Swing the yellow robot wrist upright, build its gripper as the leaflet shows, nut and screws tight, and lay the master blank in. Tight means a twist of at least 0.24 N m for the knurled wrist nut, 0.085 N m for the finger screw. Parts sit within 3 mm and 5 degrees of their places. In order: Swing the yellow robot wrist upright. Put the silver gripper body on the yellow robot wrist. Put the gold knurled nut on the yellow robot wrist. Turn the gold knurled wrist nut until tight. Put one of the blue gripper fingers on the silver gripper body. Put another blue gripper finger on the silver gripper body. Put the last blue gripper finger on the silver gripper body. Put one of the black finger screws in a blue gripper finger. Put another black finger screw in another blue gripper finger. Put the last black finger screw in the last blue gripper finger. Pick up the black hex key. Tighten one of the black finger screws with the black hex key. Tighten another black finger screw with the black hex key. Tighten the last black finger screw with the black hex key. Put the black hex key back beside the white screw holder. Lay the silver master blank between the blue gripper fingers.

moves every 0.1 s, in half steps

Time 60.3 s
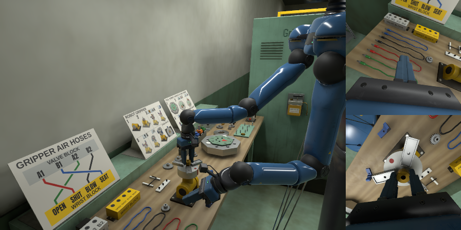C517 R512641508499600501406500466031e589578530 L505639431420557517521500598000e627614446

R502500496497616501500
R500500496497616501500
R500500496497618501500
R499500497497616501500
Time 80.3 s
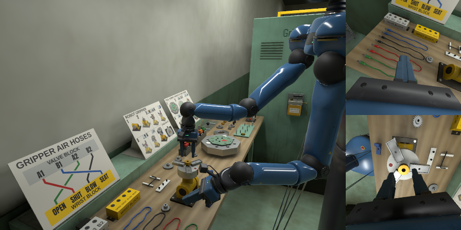C517 R513631508499600499402499521042e590579530 L505639431420557517521500598000e627614446

R548510547478510507500
R562532563472514511500
R571540568468518515500
R574548567463524519518
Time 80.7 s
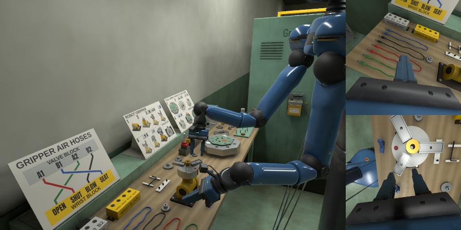C517 R527638521488597478406496533042e608598543 L505639431420557517521500598000e627614446

R572554561462530521500
R570556556461534523500
R569558553460540525500
R568560555462546526500
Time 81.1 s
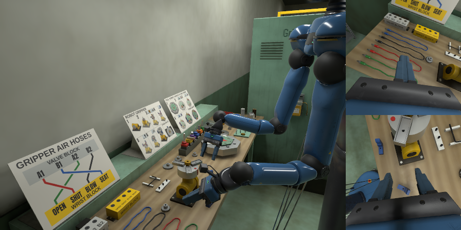C517 R542650534462583458420493559060e639612552 L505639431420557517521500598000e627614446

R568560557464550527500
R568558560468552527500
R570556565471554526500
R553554554478548520500
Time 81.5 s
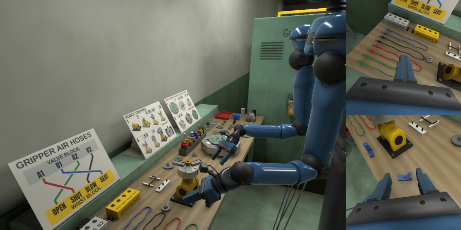C517 R557663547432563461449498586060e669613547 L505638431420557517521500598000e627614446

R522554531486534513500
R502542514494520508500
R499522506
R499506502
